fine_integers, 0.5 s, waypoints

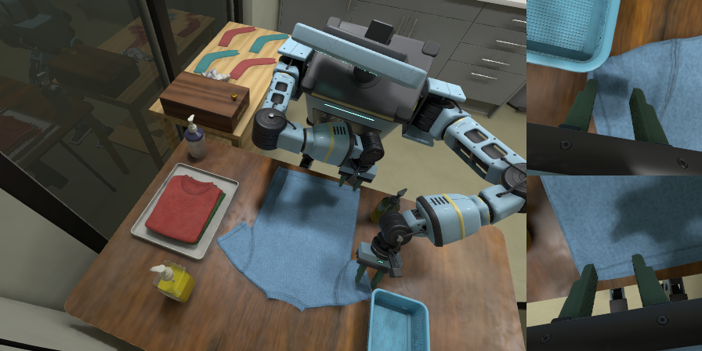R 313 96 76, 1 -1 -100, 13 -99 1, 40. L 603 240 41, 47 5 -88, 13 -99 1, 37. Base. Camera 924 11 871, -53 -22 -82, -43 90 4
31268,9649,7550,31275,1965,175,4011,60324,23975,4080,-30197,-1936,-7597,3695,0,0,0

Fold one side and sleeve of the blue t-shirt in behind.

28020,12551,3481,31265,1980,50,4011,60431,23985,3904,-30196,-1933,-7591,3695,0,-1,0
